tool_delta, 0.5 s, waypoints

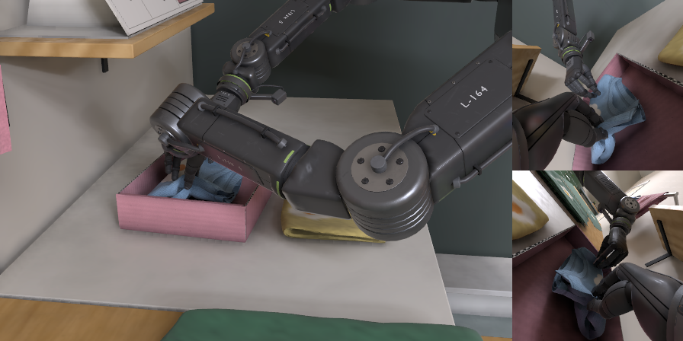R -85 365 1004, -29 95 -14, -36 -24 -90, 0, tips 13 30 105, 18 44 106, 3 43 106, -10 34 100, -23 40 92. L -111 367 895, -21 94 25, -11 24 -97, 0, tips 13 -32 105, 18 -43 106, 8 -45 106, -11 -39 102, -23 -39 92. Base. Camera 429, 0 37 93, 100 1 0

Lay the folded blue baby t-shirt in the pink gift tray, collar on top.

R518490525509514503499t505539476i496475487m501487493r500499499 L518509523490513498500t505461475i497524487m496512493r500501500l500500500 B500500500
